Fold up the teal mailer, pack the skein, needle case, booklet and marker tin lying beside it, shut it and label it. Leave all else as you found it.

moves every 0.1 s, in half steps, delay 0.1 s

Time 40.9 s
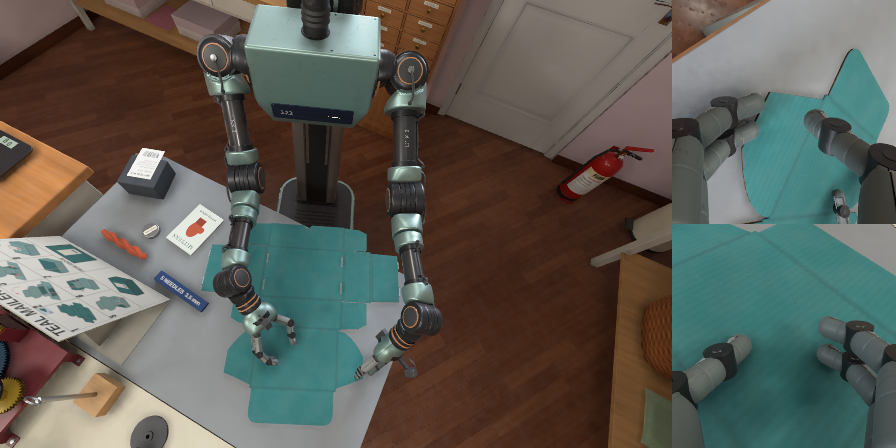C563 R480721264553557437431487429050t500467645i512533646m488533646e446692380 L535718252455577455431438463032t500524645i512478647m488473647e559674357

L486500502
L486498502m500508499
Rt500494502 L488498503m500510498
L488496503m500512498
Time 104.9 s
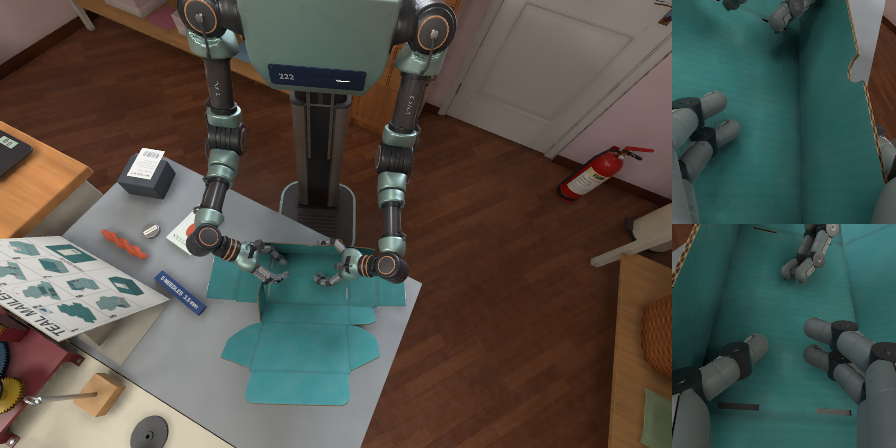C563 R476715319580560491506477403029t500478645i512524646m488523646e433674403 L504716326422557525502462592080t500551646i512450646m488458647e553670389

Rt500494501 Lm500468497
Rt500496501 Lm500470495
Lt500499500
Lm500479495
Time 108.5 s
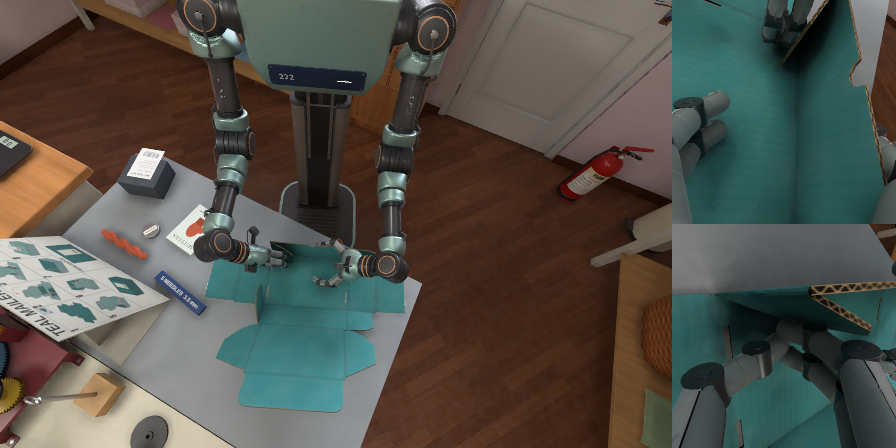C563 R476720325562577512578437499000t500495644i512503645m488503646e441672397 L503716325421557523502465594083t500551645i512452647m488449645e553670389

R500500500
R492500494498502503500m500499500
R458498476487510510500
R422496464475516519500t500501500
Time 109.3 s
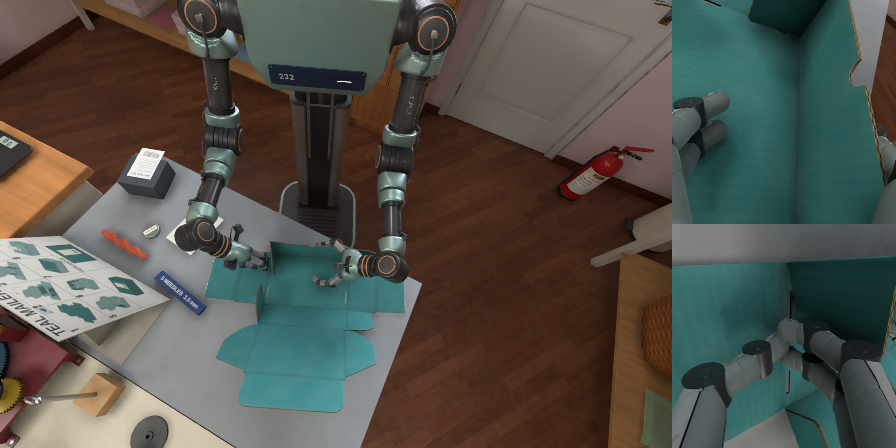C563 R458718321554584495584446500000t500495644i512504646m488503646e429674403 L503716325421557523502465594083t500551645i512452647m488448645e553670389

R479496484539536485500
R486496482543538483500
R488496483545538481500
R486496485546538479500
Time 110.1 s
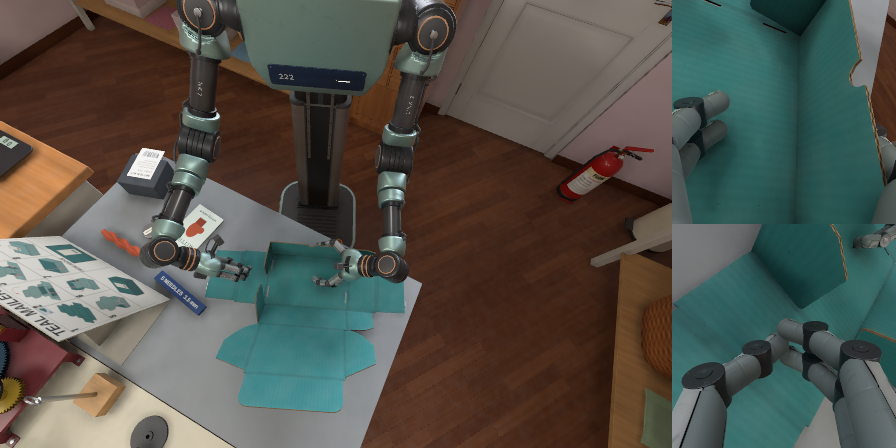C563 R449716316573568506552449431000t500495644i512504646m488503646e417666390 L503716325421557523502465594083t500551645i512452647m488449645e553670389

R507486475545540481500
R512484471543538483500
R515482471545538481500m500498499
R517482471545538481500
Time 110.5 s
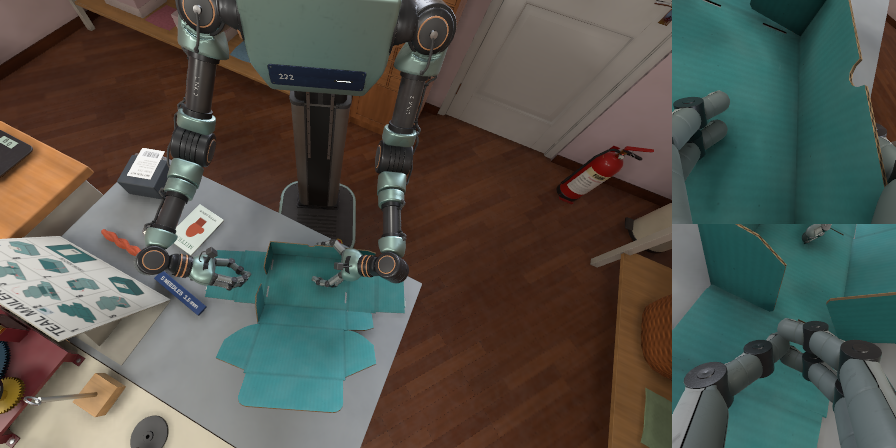C563 R450713311583555503523470407000t500495645i512504646m488503646e416663385 L503716325421557523502465594083t500551645i512452647m488449645e553670389

R518484473545538481500
R516482472545538481500
R516482472545538481500
R517482475545538481500
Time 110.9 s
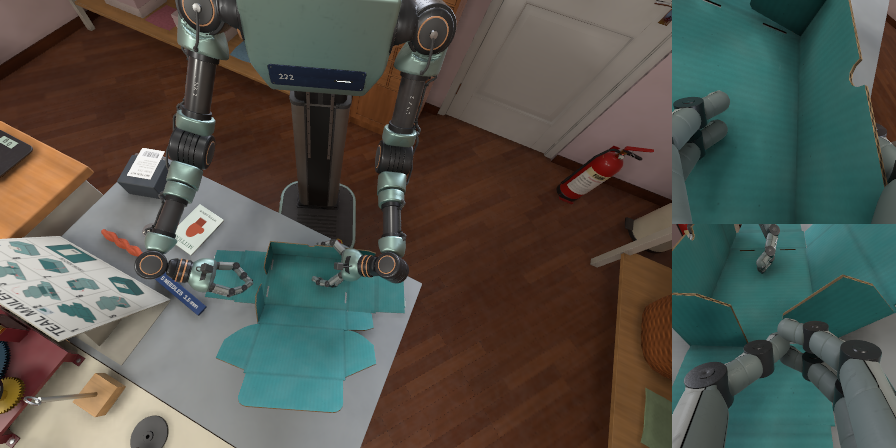C563 R453709305590542495494502400000t500495645i512504646m488503646e417662383 L503716325421557523502465594083t500551645i512452647m488449645e553670389

R517482475545538481500
R517484475542536481500t500501499
R511490483526522489500
R504498495
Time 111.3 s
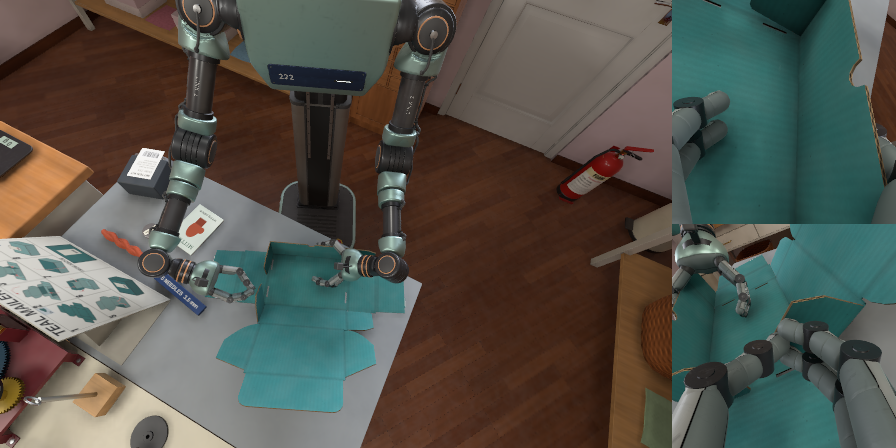C563 R456705300593533482470535411000t500495645i512504646m488503646e418664385 L503716325421557523502465594083t500551645i512452647m488449645e553670389

hold
R501500498500500500500
R501500498t500500501i500499500m500500501
Rt500484506i500514505m500514505
Rt500451506i500543507m500547506
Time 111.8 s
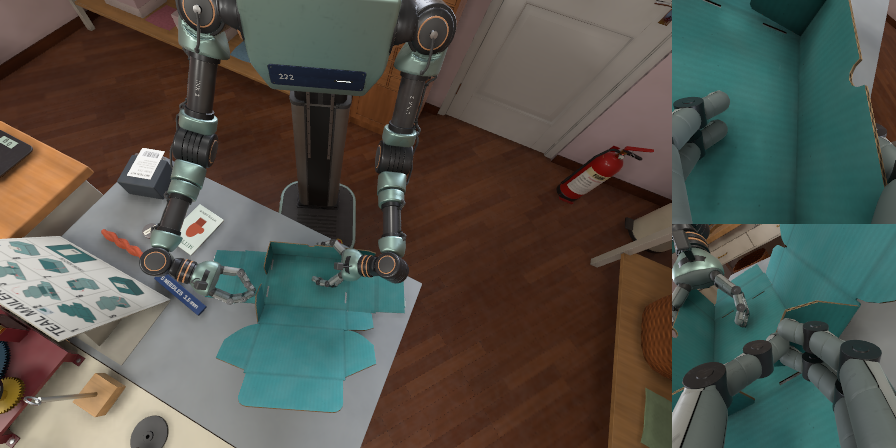C563 R457704299592533480468539414000t500495645i512504646m488503646e418664385 L503716325421557523502465594083t500551645i512452647m488449645e553670389

Rt500423492i500574496m500579493
Rt500423477i500580480m500580480
Rt500450476i500553480m500550480
Rt500476484m500522486
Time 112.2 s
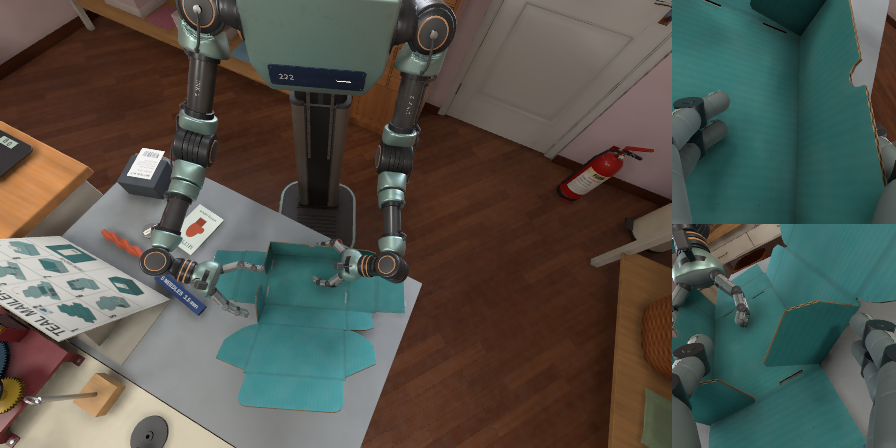C563 R457704299592533480468539414126t500423643i512571647m488575646e418664385 L503716325421557523502465594083t500551645i512452647m488449645e553670389

Rt500491493i500513490m500512491
Rm500508494
Rt500495495m500505496
R515506494500502500500t500498497
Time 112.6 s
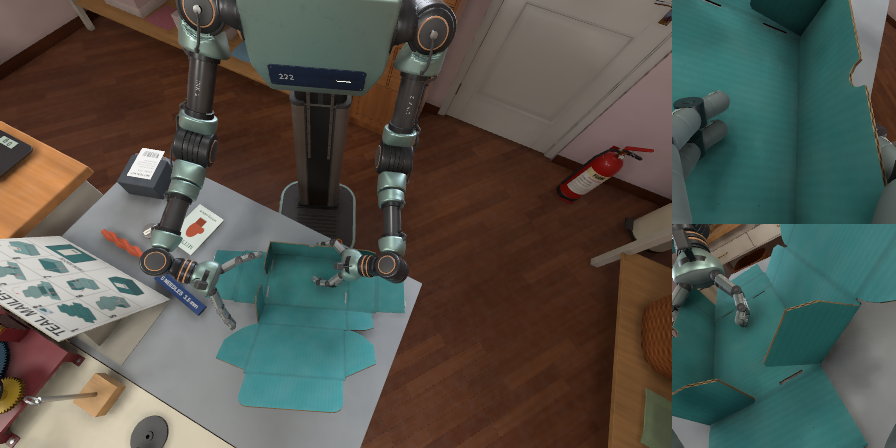C563 R457704299592533480468539414126t500400628i512600631m488601630e418664385 L503716325421557523502465594083t500551645i512452647m488449645e553670389

R544516485
R567524481500504500500
R574528478
R566526482500504500500
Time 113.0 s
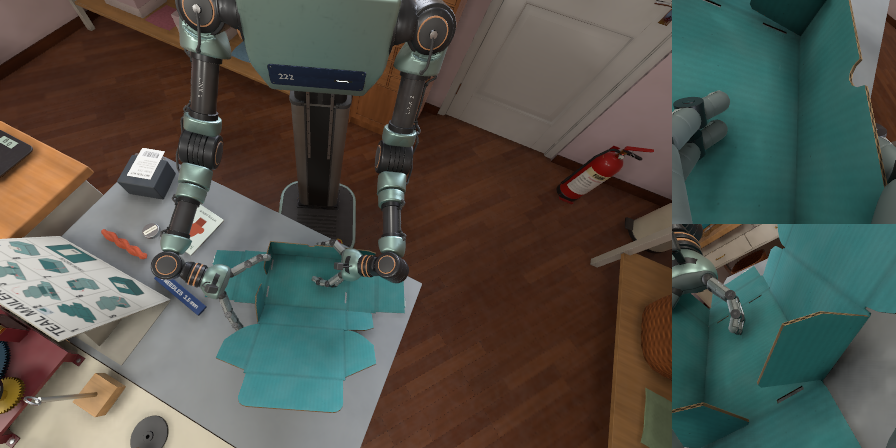C563 R465707297592532479467538414126t500398626i512602629m488602629e423664384 L503716325421557523502465594083t500551645i512452647m488449645e553670389

R555520484
R536514489
R518506493500500503500
R505500506500496503500
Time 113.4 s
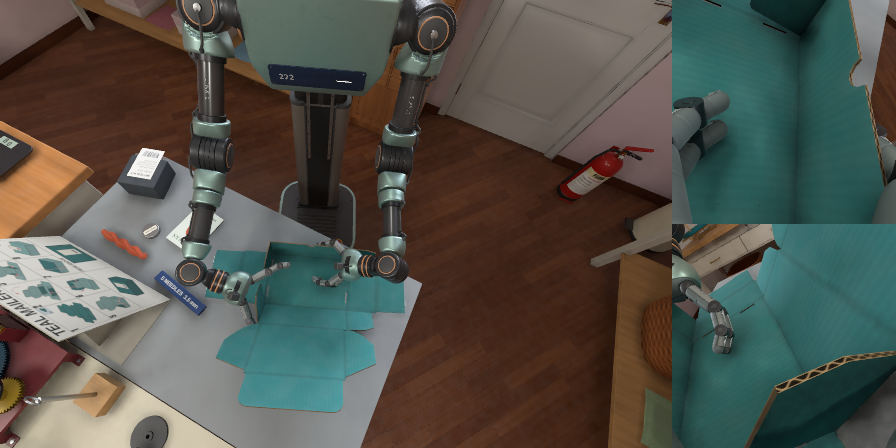C563 R476711294592532477465539415126t500398626i512602629m488602629e430663380 L503716325421557523502465594083t500551645i512452647m488449645e553670389

R496496525501490506500
R493496540501484506500
R489494544501480508500
R489494544501480506500
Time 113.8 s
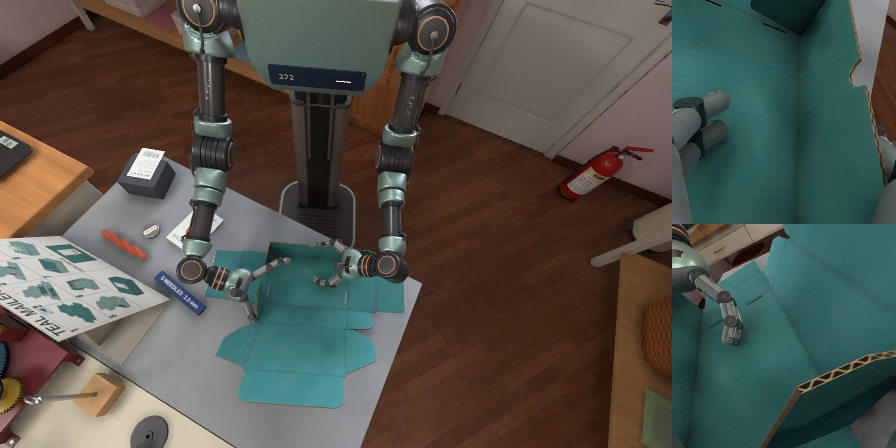C563 R476711298592535483469538413126t500398626i512602628m488602629e429665383 L503716325421557523502465594083t500551645i512452647m488449645e553670389

R490494543499480504500
R487494543499478504500
R486492542499476502500
R486496535493478500500
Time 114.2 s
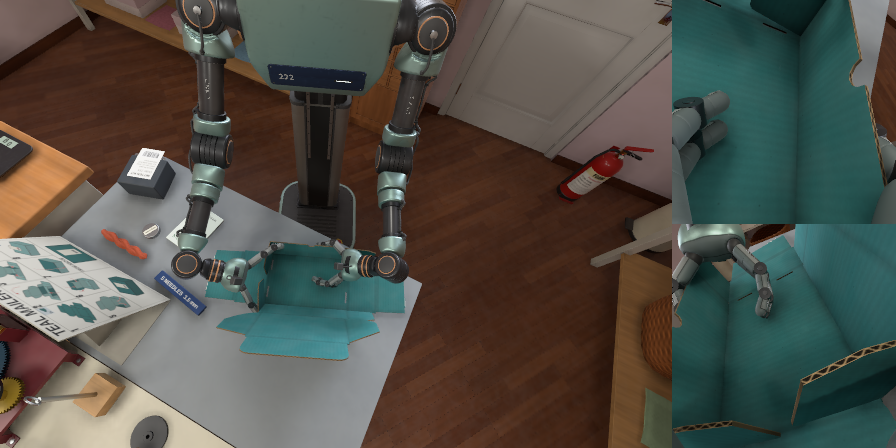C563 R473710308592539496481536409126t500398626i512603628m488602629e427667386 L503716325421557523502465594083t500551645i512452647m488449645e553670389

R485504524483478499500
R484512518474480498500
R483516512471482498500
R486520512470484497500
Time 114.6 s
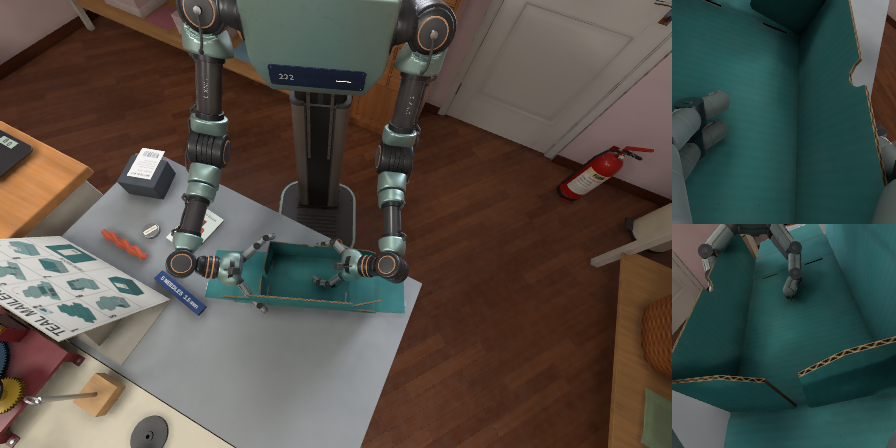C563 R469710314592539506496525403126t500398626i512603628m488602629e425666386 L503716324421557523502465594083t500551645i512452647m488449645e553670389

R490522507467490497500
R497520500473500499500
R506512495483514499500
R512506494493518500500
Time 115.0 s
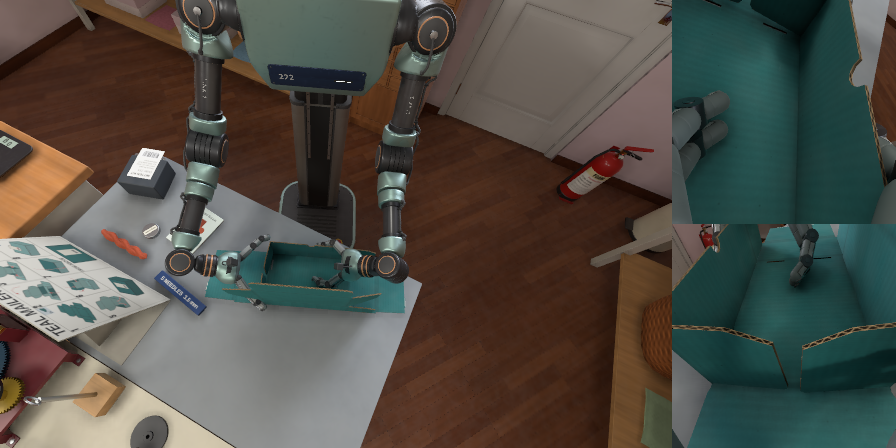C563 R467714316592539504503504400126t500398626i512603628m488602629e424667388 L503716324421557523502465594083t500551645i512452647m488449645e553670389

R509502494497512500500i500499501
hold
hold
Rt500500501
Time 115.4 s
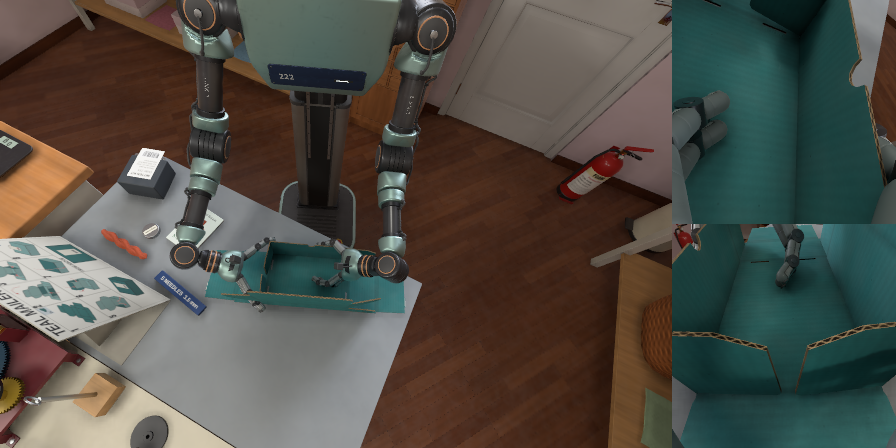C563 R468715315592539495494500400126t500398626i512603628m488602629e424669393 L503716325421557523502465594083t500551645i512452647m488449645e553670389

Rt500504503i500496503m500497502
hold
Rt500504503m500497502
Rt500503502i500496503m500497502
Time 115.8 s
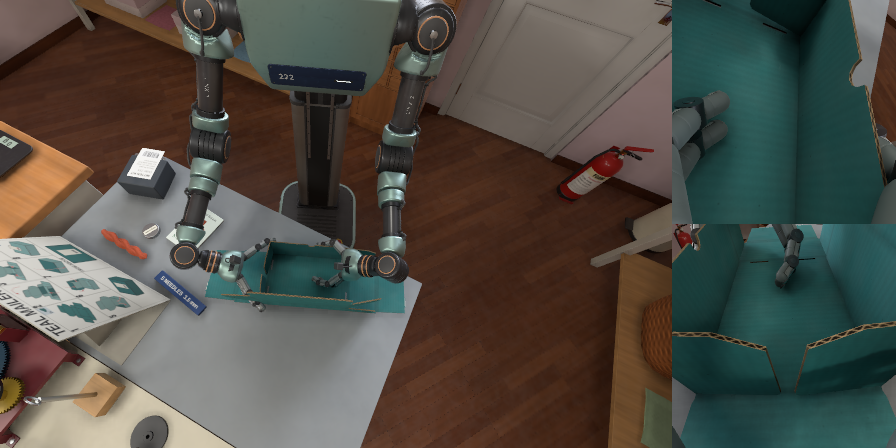C563 R468715315592539494494500400126t500401628i512601629m488600630e424669393 L503716325421557523502465594083t500551645i512452647m488449645e553670389

Rt500503502i500495503m500497502
Rt500502502i500495503
Rt500502502i500496503m500498502
Rt500502502i500497503m500498502
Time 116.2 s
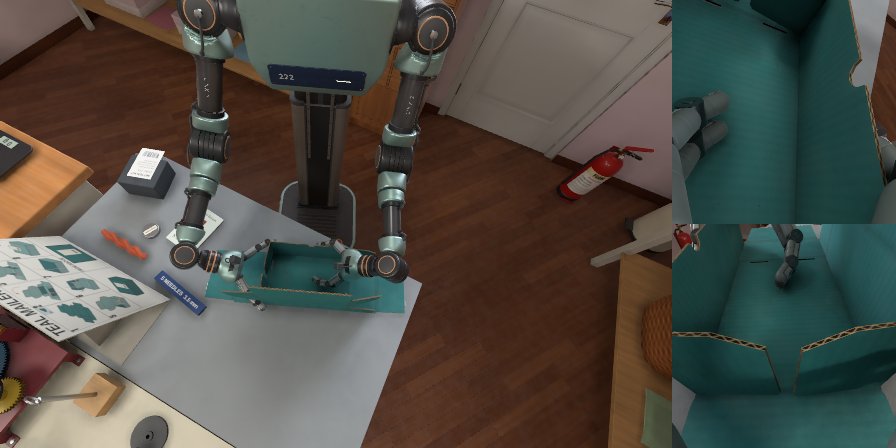C563 R468715314592539494494500400126t500404630i512597632m488597632e424669393 L503716325421557523502465594083t500551645i512452647m488449645e553670389

Rt500502502i500496503m500497502
Ri500496503
Rt500501501
Rt500502501i500496502m500499500
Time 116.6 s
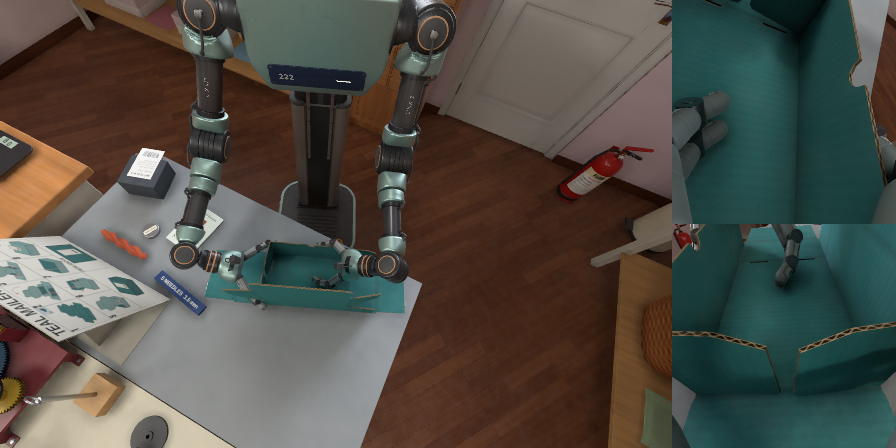C563 R468715315592539494494500400126t500406632i512597632m488594635e424669393 L503716325421557523502465594083t500551645i512452647m488449645e553670389

Rm500499500
Rt500502501m500499500
R503500500t500503502i500496503m500498501
Rt500504503i500496503m500497502
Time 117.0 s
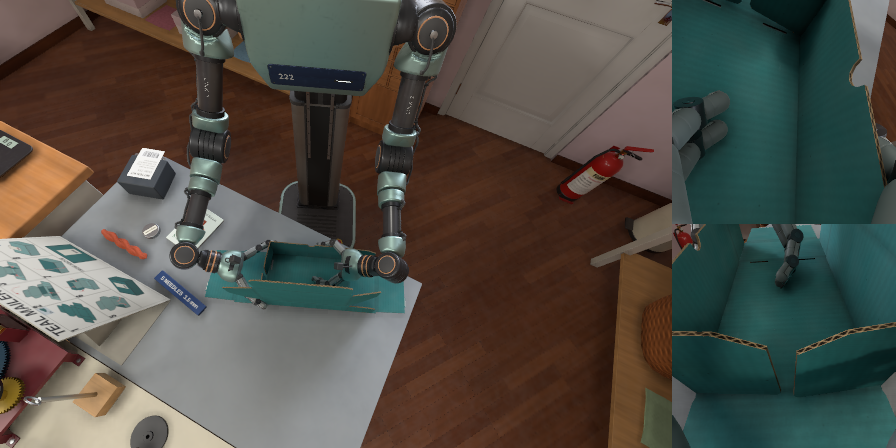C563 R468715315592539494494500400126t500407633i512595633m488592635e424669393 L503716325421557523502465594083t500551645i512452647m488449645e553670389

Rt500504503i500495503
Rt500505504i500493504m500495503
Rt500506504i500493504m500495503
Rt500508505i500494504m500493503
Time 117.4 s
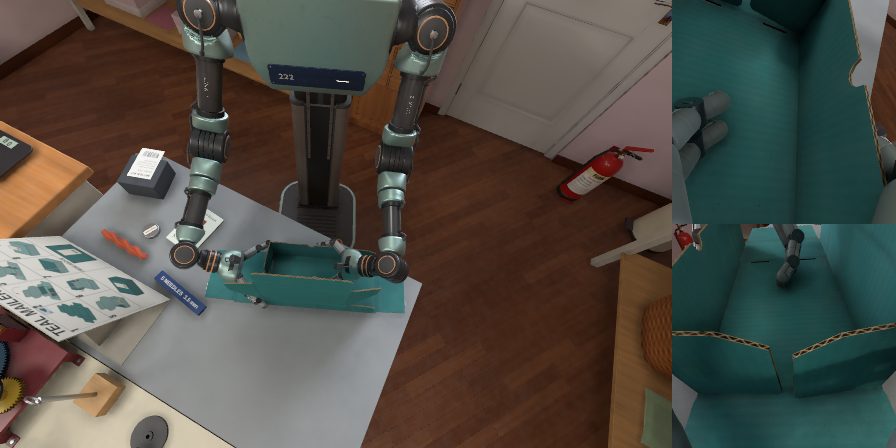C563 R468715315592539494494500400126t500409634i512592635m488590636e424669393 L503716325421557523502465594083t500551645i512452647m488449645e553670389

Rt500509506i500494504m500493504
Rt500510506i500493504m500493504
Rm500492504
R503502500t500503501i500497501m500497501
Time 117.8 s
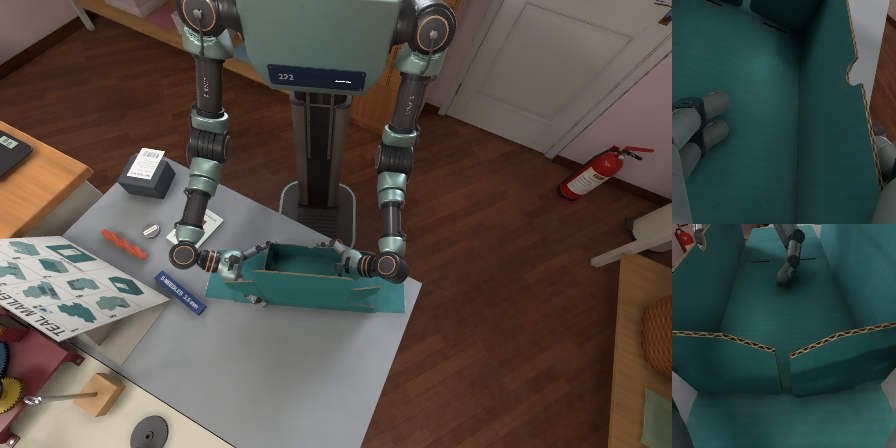C563 R468715315592539495494500400126t500412637i512590636m488588637e424669393 L503716324421557523502465594082t500550645i512452647m488450645e553670389

R500500500t500497498i500502499m500501499
R497498500t500496497i500503498m500503498
Rt500495496i500504497m500504497
R500500500t500494496i500505497m500505497
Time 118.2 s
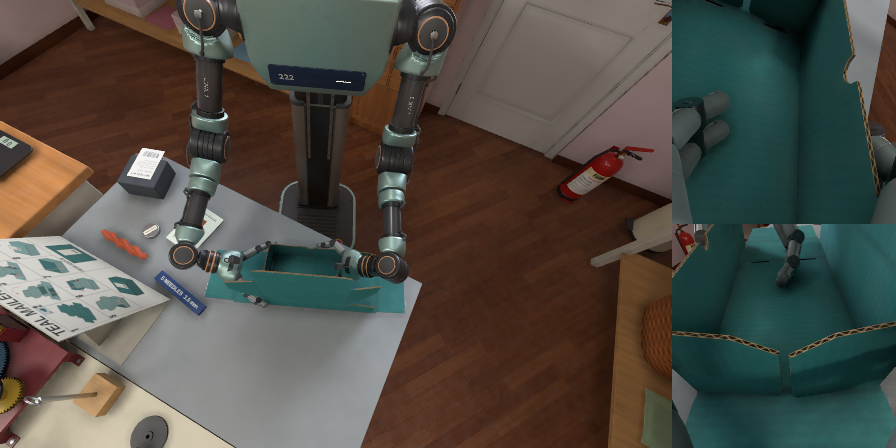C563 R468715315592539495494500400126t500410636i512591635m488589636e424669393 L503716324421557523502466594082t500550645i512452647m488450645e553670389

Rt500497499i500501500m500501500
Rt500508507i500499501m500491507
Rt500513509i500499500m500488508
Rt500510507m500494504
